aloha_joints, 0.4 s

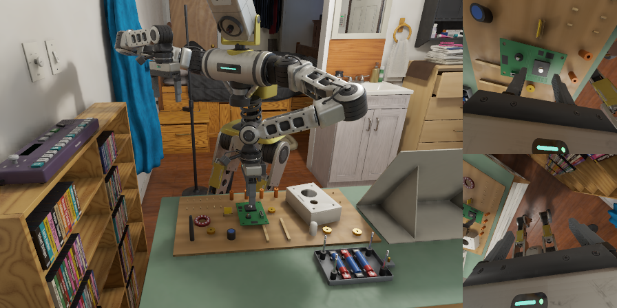R joints 110 41 -85 123 -67 96 -96, 320 -118 327, 0 0 -100, 0 -100 0, 110. L joints 73 67 -102 124 -118 73 18, 337 275 61, 7 8 -99, -71 -70 -10, 51. Torso joints 419. Base. Camera 1013 748 569, -71 -58 -40, -63 78 0
[1.269, 1.164, -1.781, 2.160, -2.055, 1.280, 0.310, 0.47, 1.921, 0.708, -1.489, 2.148, -1.177, 1.679, -1.669, 1.00, 0.419, 0.000, 0.000, 0.000]

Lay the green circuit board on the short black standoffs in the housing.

[1.263, 1.165, -1.781, 2.152, -2.056, 1.268, 0.305, 0.47, 1.921, 0.708, -1.489, 2.148, -1.177, 1.679, -1.669, 1.00, 0.419, 0.000, 0.000, 0.000]
